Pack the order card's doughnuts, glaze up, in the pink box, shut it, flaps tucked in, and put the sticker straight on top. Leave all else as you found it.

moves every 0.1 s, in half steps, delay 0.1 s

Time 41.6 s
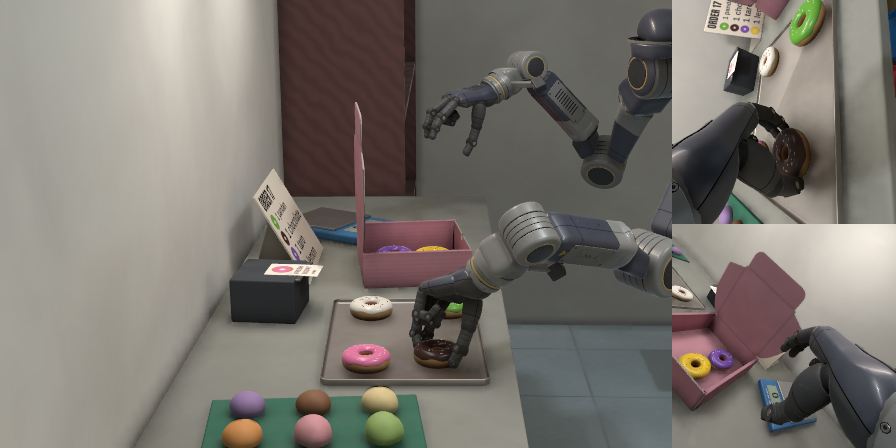C515 R554599784459589480420454461080t515499624i524594626m506594625r490540566l479539559e644621828 L533645622466592483552504415065t514495624i524412626m506416625r490460566l478461560e619622649

Li500503500
Lm500503500
L502500501i500504500m500504500r500500497l501500497
hold
L502494501r500500497
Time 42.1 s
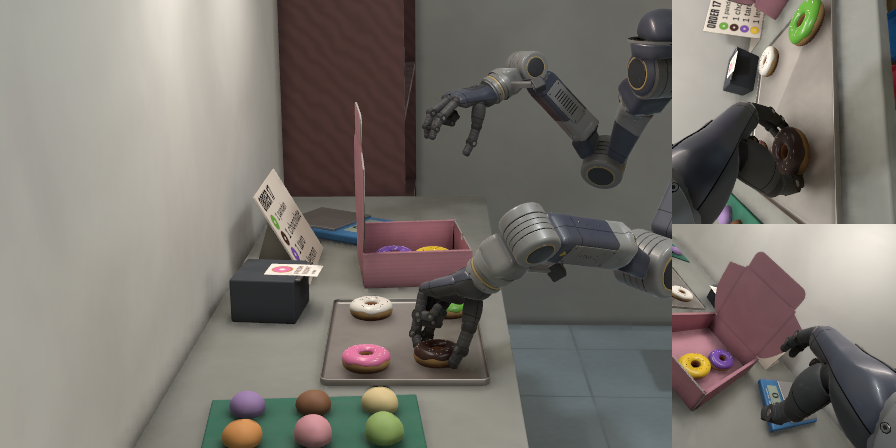C515 R554599784459589480420454461080t515499624i524594626m506594625r490540566l479539559e644621828 L533645622466592483552504415063t515492624i524413626m506415625r490460563l479461556e619623649

L502482501r500499498l500499498
L500458500
L500438500
L502432501t499494500r499499499l500499499
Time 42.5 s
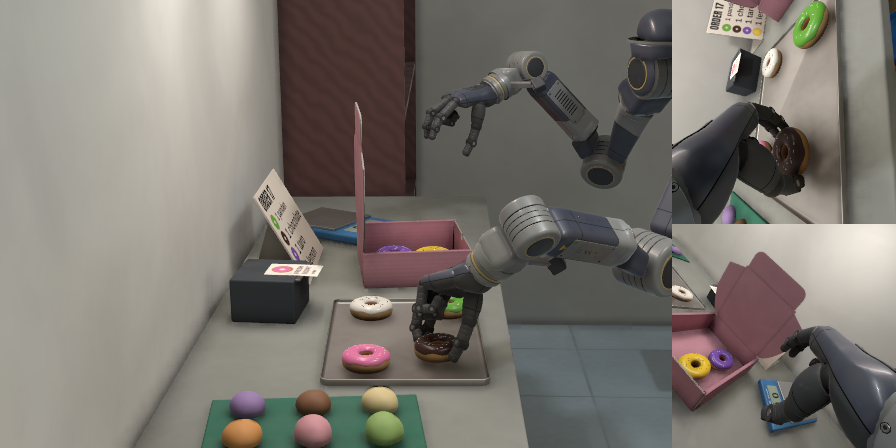C515 R554599784459589480420454461080t515499624i524594626m506594625r490540566l479539559e644621828 L533641622466592483552504415062t516492624i524414626m506416625r491459560l479460554e618622648

L502440499
L502462499
L502484501
hold
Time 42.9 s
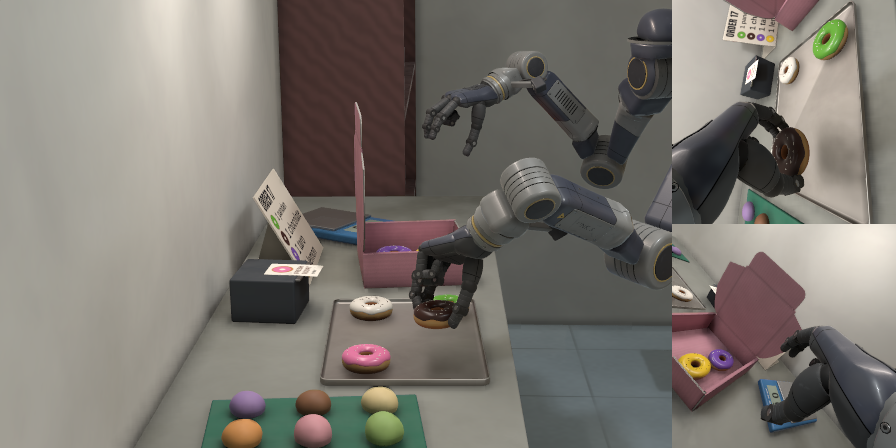C515 R554599784459589480420454461080t515499624i524594626m506594625r490540566l479539559e644621828 L533629622466592483552503415062t515491624i524414626m506416625r490459559l479459553e614618646

hold
L503498518
L503496539
L502492568
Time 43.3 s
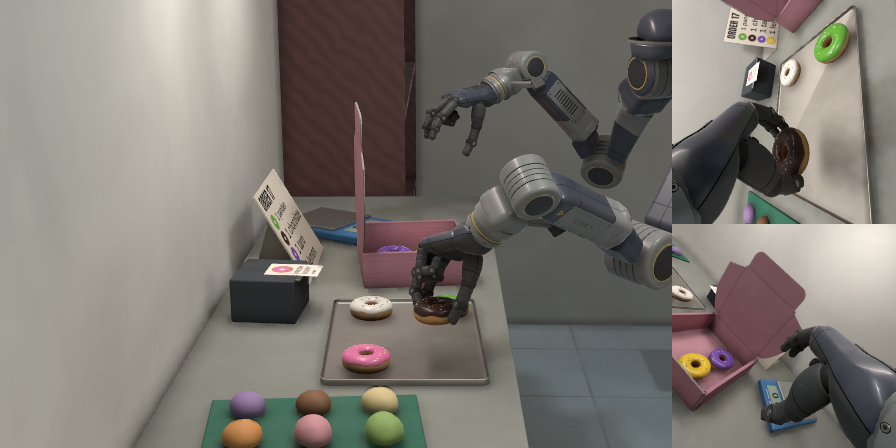C515 R554599784459589480420454461080t515499624i524594626m506594625r490540566l479539559e644621828 L533629626466592483552504415061t515491624i524414626m506416625r490459559l479459553e615619648

L502490590
L502490605
L502490609
L503490607
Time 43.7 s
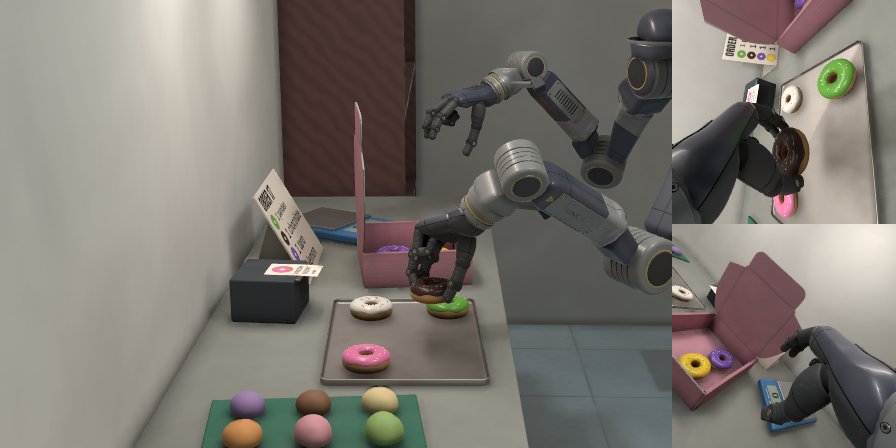C515 R554599784459589480420454461080t515499624i524594626m506594625r490540566l479539559e644621828 L533627648466592483552503415061t515491624i524414626m506416625r490459559l479459553e617624657

L503490607
L503490607501498498500
L503490607
L503490607
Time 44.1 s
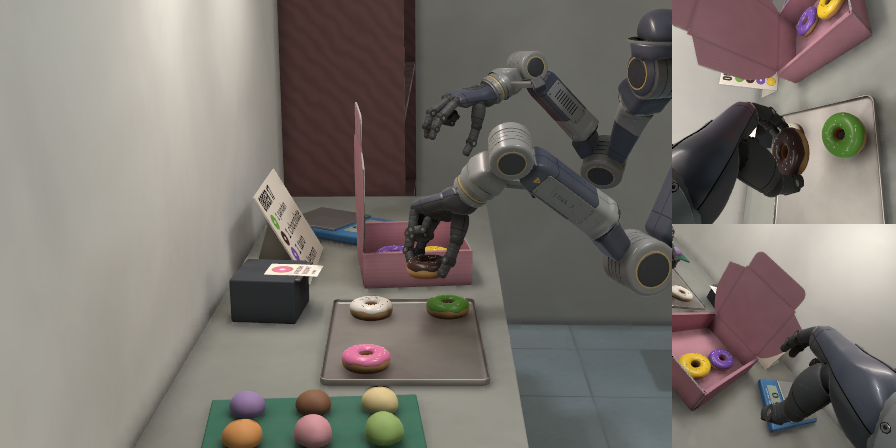C515 R554599784459589480420454461080t515499624i524594626m506594625r490540566l479539559e644621828 L534625672467593482553503415061t515491624i524414626m506416625r490459559l479459553e618627665

L503490607
L503490607e496500541
L499490606
L490492603
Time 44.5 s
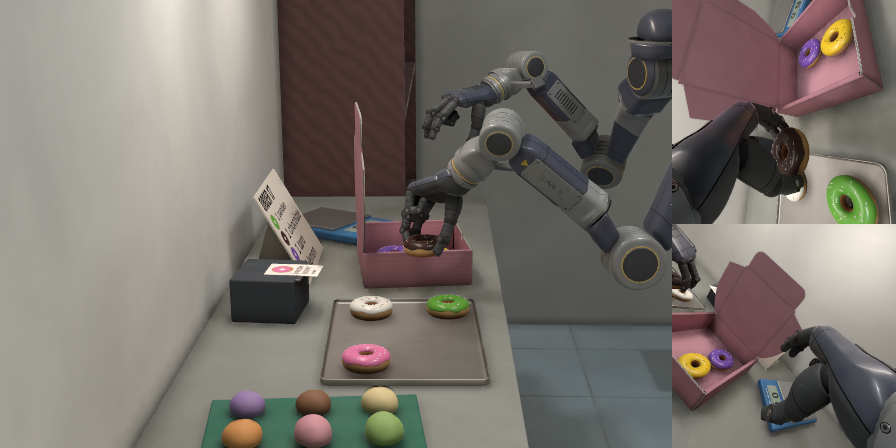C515 R554599785459589480420454461080t515499624i524594626m506594625r490540566l479539559e644621828 L534623696467593482553503415061t515491624i524414626m506416625r490459559l479459553e617627673

L478494600501500502500
L465498594
L454502589
L455510580
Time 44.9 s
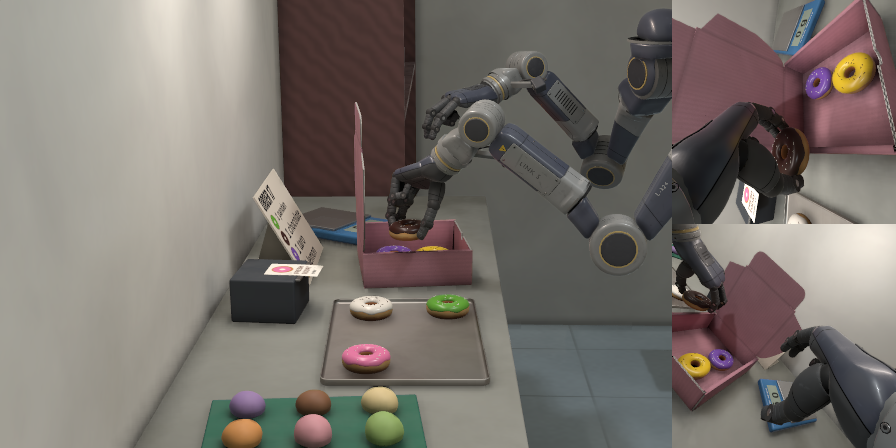C515 R554599785459589480420454461080t515499624i524594626m506594625r490540566l479539559e644621828 L526623717467593483553503415061t515491624i524414626m506416625r490459559l479459553e611622681

L461518568500498500500
L475536542
L488552519501500502500
L497566503
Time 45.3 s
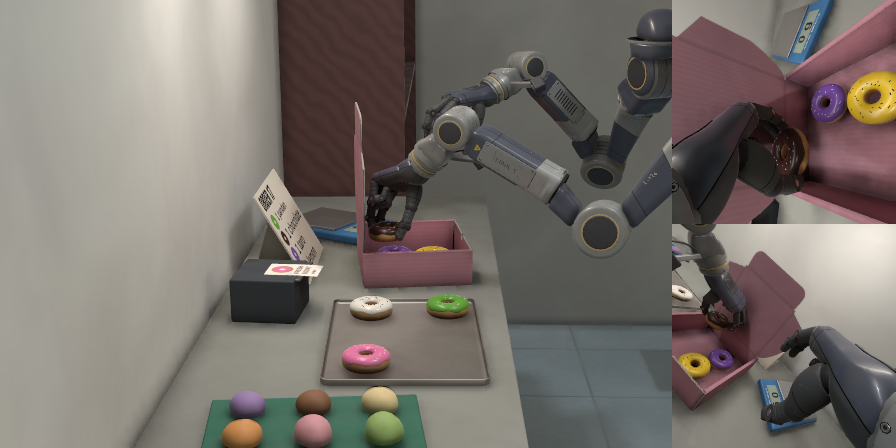C515 R554599785459589480420454461080t515499624i524594626m506594625r490540566l479539559e644621828 L520631728467593482554503416061t515491624i524414626m506416625r490459559l479459553e609620685

L501570496
L503560497
L503542497500500500500t500495500
L501524498t500498500i500501500m500501500
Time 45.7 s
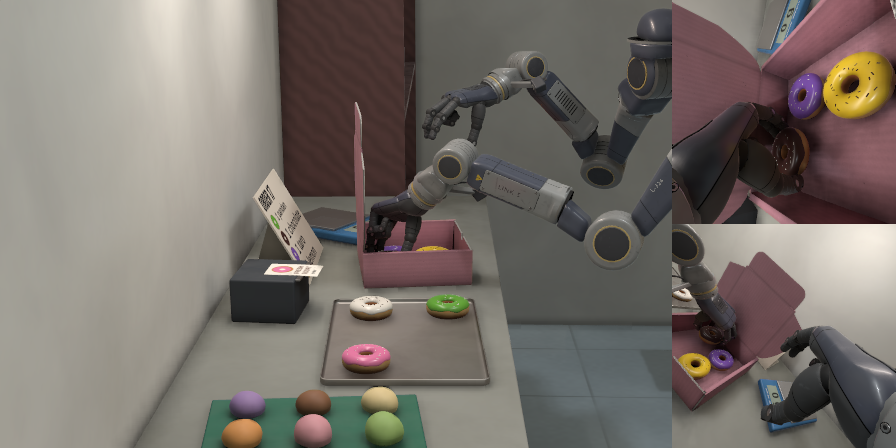C515 R554599785459589480420454461080t515499624i524594626m506594625r490540566l479539559e644621828 L519643728466593482554503416061t515491624i524414626m506416625r490459559l479459553e613623684

L501512498t500501500i500499500m500499500
Lt500502500i500498500m500498500
Lt500504500i500496500m500496500
Lt500505500i500495500m500495500
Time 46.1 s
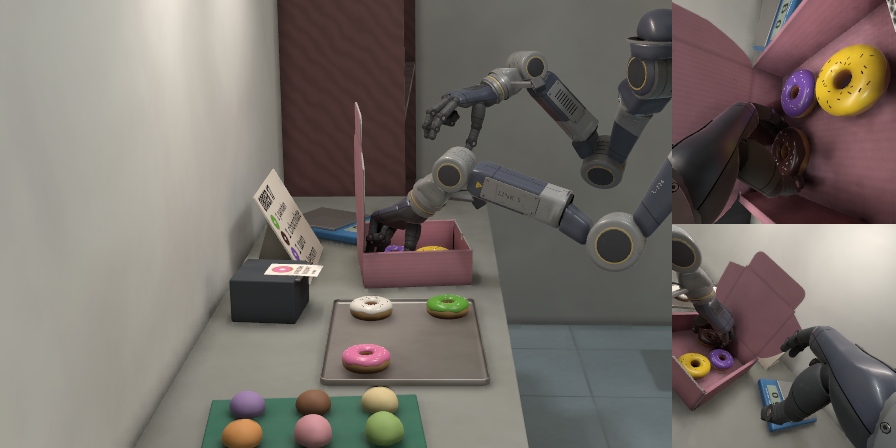C515 R554599785459589480420454461080t515499624i524594626m506594625r490540566l479539559e644621828 L519645728467593482554503416066t515493624i524412626m506414625r490459559l479459553e614624684

Lm500495500r500500502l500501502
Li500499500m500496500l500500503
Ll500501503
L503498497r500500502l500500503
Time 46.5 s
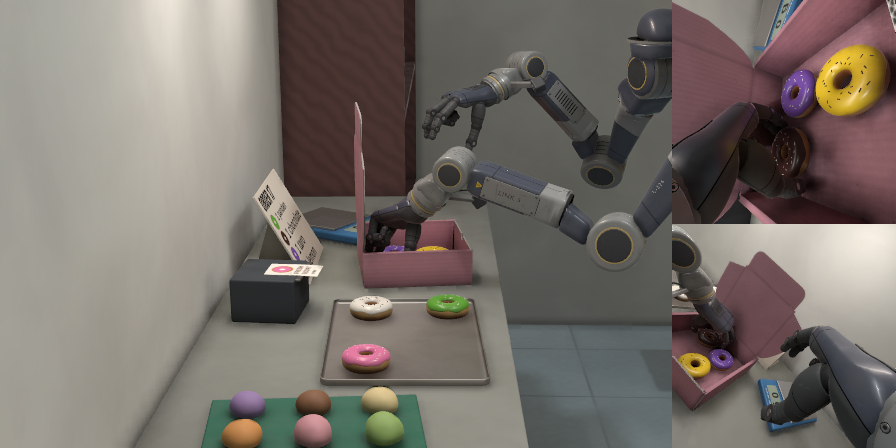C515 R554599785459589480420454461080t515499624i524594626m506594625r490540566l479539559e644621828 L519645728467593482554503416074t514497624i524409626m506409625r490459561l478460556e614624684

Lr500500502
hold
L501498496r500500502l500500502
Lr500500502
Lr500500502
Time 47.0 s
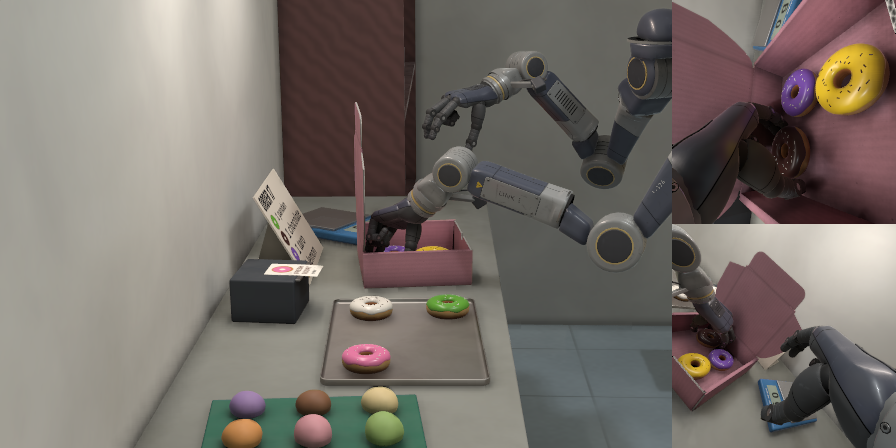C515 R554599785459589480420454461080t515499624i524594626m506594625r490540566l479539559e644621828 L519645728467593482554503416074t514498624i524409626m506409625r490459564l478460558e614624684

Lr500500502l501501501
hold
L502494499r500501501
L502486499
L502468499
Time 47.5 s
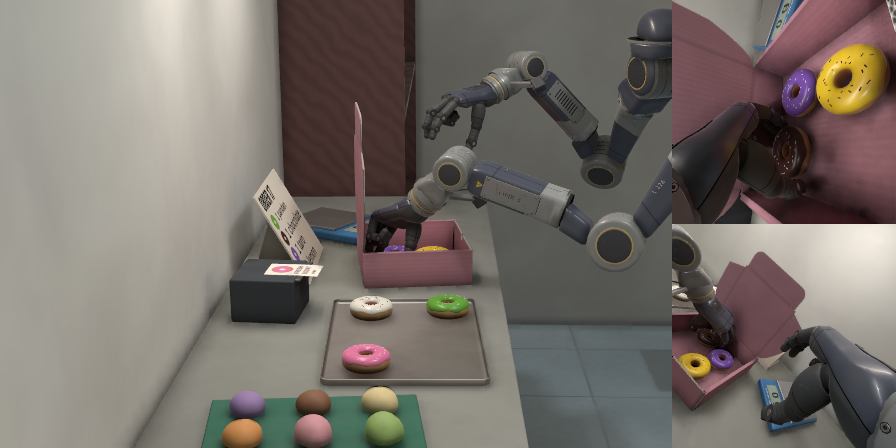C515 R554599785459589480420454461080t515499624i524594626m506594625r490540566l479539559e644621828 L519644728467593482554503416074t514498624i524409626m506409625r490460566l479461559e614624684

L502442499
L506426495t501504500i500496500m500496500
L514418488
L533432473500498500500m500497500
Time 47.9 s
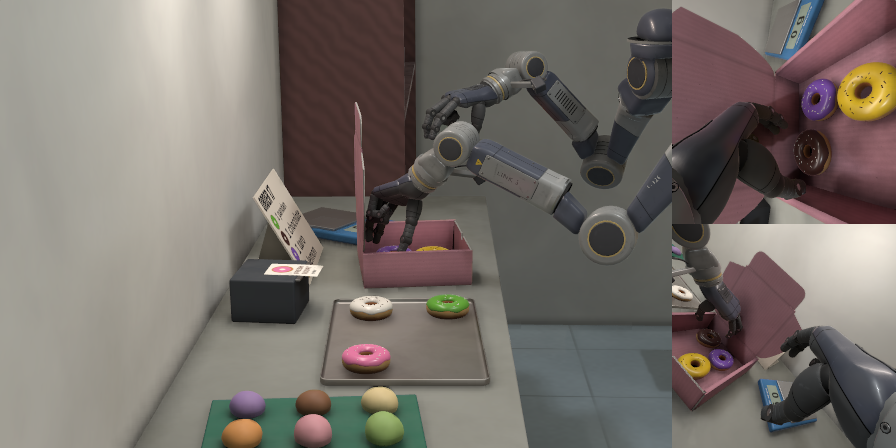C515 R554599785459589480420454461080t515499624i524594626m506594625r490540566l479539559e644621828 L521630727466592482554503416080t515500624i524406626m506406625r490460566l479461559e610620684

L557456457t500501500
L574480443500498500500
L583490433500496500500
L584496429
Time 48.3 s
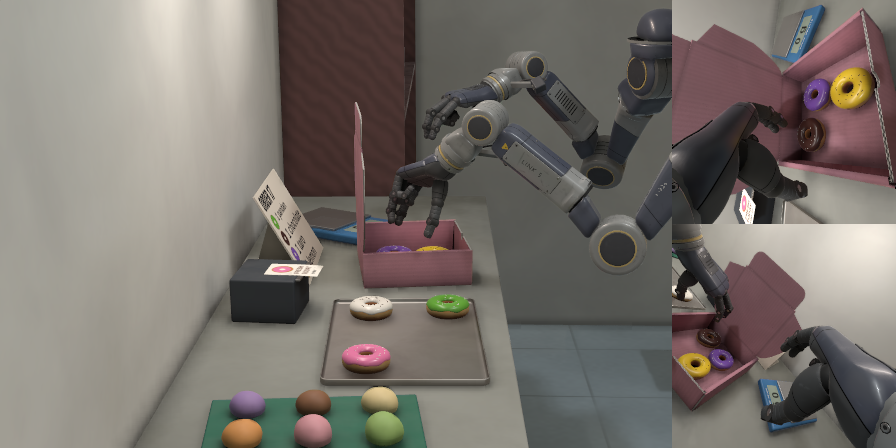C515 R554599785459589480420454461080t515499624i524594626m506594625r490540566l479539559e644621828 L535623715466592482555504417082t515501624i524405626m506405625r490460566l479461559e617627679

L578498428499498498500
L559504422499496498500
L529514413501496498500
L504522405501496498500
